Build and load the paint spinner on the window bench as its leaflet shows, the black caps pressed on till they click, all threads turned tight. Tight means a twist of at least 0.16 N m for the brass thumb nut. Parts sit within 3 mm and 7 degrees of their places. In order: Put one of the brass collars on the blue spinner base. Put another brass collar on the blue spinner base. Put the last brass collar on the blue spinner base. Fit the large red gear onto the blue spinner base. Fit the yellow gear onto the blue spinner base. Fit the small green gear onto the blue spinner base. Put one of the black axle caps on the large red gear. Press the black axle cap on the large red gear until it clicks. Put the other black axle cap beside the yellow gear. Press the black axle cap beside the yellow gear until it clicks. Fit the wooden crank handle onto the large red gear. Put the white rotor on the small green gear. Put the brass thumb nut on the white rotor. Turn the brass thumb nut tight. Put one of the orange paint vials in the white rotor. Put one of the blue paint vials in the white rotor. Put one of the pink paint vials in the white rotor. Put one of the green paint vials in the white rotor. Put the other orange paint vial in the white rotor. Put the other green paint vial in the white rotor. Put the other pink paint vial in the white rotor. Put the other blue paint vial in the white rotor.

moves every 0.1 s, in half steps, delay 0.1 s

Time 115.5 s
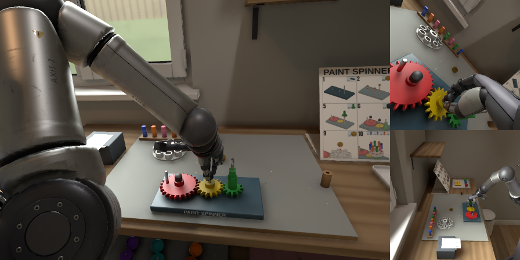C525 R508586374501600503534497594014t513525604i521551605m505551605r492536547e449493341

R499512498
R498512500
hold
R498504500
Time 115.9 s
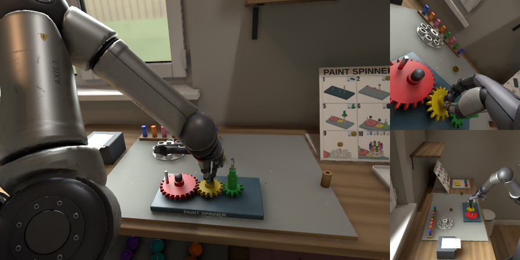C525 R508588374501600503534497594014t513525604i521551605m505551605r492536547e449495342

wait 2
Rt501507499i499496499m500497499
Rt500502500i500499500m500499500
Rt500499500i500501500m500501500
Rt500498500i500502500m500502500
Rt500497500i500503500m500503500
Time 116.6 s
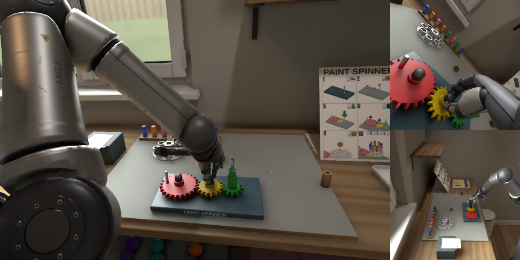C525 R508589374501600503534497594015t513524605i521552606m506552605r492536547e449495343

Rt500496500i500505500m500505500
Rt500496500i500506500m500506500r500499504
Rt500498500
Rr500499504
